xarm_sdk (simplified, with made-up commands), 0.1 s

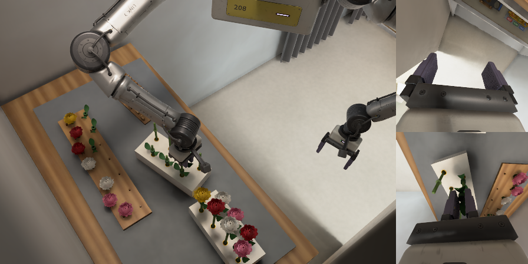R 423 -149 1028, 1 0 -100, 87 -49 0, 15. L 253 338 956, 31 -14 -94, -42 -91 0, 94. Base. Camera 1001 1 2131, -53 -10 -84, -22 98 2
right.set_servo_cartesian([422.6, -148.6, 1028.0, 179.7, -0.2, 60.8])
right.set_gripper_position(135)
left.set_servo_cartesian([253.2, 337.6, 956.4, 179.9, -19.7, -25.0])
left.set_gripper_position(850)
base.move(0.0, 0.0, 0.0)

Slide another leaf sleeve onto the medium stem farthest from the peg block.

right.set_servo_cartesian([392.1, -122.5, 1048.2, 180.0, 0.0, 64.3])
right.set_gripper_position(94)
